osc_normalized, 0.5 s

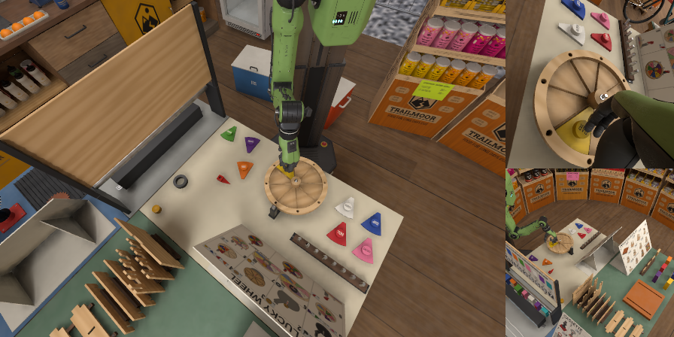R 425 -191 93, -28 -28 -92, 89 29 -35, 54, tips 15 12 125, 23 81 126, 6 82 125, -10 40 66. Base. Camera 860 -266 849, -46 -5 -89, 1 100 -6

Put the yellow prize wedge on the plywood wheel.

[0.014, -0.030, -0.076, -0.025, 0.013, 0.025, -0.13, 0.000, 0.000, 0.000, 0.000, 0.000, 0.000, 0.000, 0.000, 0.000, 0.000, 0.000, 0.000, 0.000, 0.000, 0.000]
